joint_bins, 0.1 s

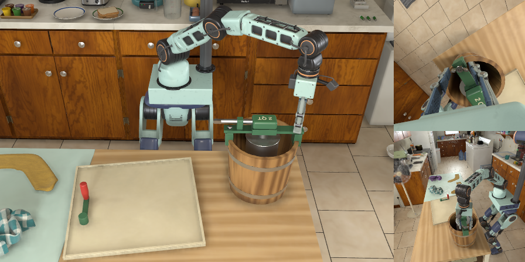R joints -36 49 21 43 -16 91 -24, 486 444 284, -1 0 -100, 96 -27 -1, 56. Torso joints 338. Base. Camera 1650 133 1117, -80 -2 -60, -2 100 0

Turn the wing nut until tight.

130 128 134 130 123 128 90 103 128 128 128 128
